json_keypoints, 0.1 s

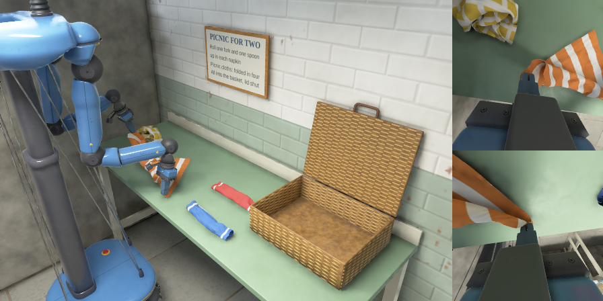R 269 -325 854, -25 0 -97, 0 -100 0, 2. L 369 117 991, 32 0 -95, 0 -100 0, 2. Base. Camera -393 -1532 1772, 58 67 -47, 75 -67 -3
{"right": {"points": [299.1, -324.9, 970.1, 269.3, -314.0, 853.8, 269.4, -335.8, 853.8]}, "left": {"points": [330.3, 117.4, 1104.6, 369.1, 106.6, 991.0, 369.0, 128.2, 991.0]}, "base": [0.0, 0.0, 0.000]}

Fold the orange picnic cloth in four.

{"right": {"points": [293.3, -331.9, 967.8, 257.1, -320.8, 853.4, 257.2, -344.0, 853.4]}, "left": {"points": [319.0, 114.4, 1105.6, 357.1, 102.7, 991.8, 357.0, 125.9, 991.7]}}
